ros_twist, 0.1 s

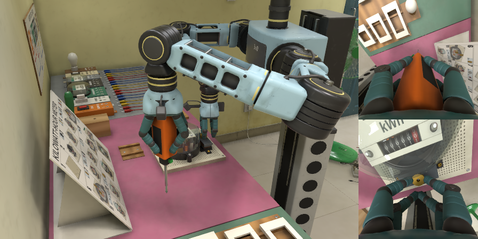R 266 10 63, -1 0 -100, -4 -100 0, 18, tips 18 -17 130, 19 17 131, -19 5 130, -19 -5 130. L 435 389 260, 0 0 -100, 100 -9 0, 19, tips 19 17 130, 19 -18 130, -19 -17 130, -19 17 130. Base. Camera 447 973 612, -7 -89 -45, -100 8 -1

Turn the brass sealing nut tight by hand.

right_twist: {linear: {x: 0.000, y: 0.000, z: 0.000}, angular: {x: 0.00, y: 0.00, z: 0.00}}
right_gripper: {position: 0.022}
right_thumb: {thumb_x: 0.000, thumb_y: -0.018, thumb_z: 0.001}
right_index: {index_x: 0.000, index_y: 0.022, index_z: 0.001}
right_middle: {middle_x: 0.000, middle_y: 0.020, middle_z: 0.001}
right_ring: {ring_x: 0.000, ring_y: -0.020, ring_z: 0.001}
left_twist: {linear: {x: 0.000, y: 0.000, z: 0.000}, angular: {x: 0.00, y: 0.00, z: 0.00}}
left_gripper: {position: 0.005}
left_thumb: {thumb_x: 0.000, thumb_y: 0.000, thumb_z: 0.000}
left_index: {index_x: 0.000, index_y: 0.000, index_z: 0.000}
left_middle: {middle_x: 0.000, middle_y: 0.000, middle_z: 0.000}
left_ring: {ring_x: 0.000, ring_y: 0.000, ring_z: 0.000}
cmd_vel: {linear: {x: 0.000, y: 0.000}, angular: {z: 0.00}}
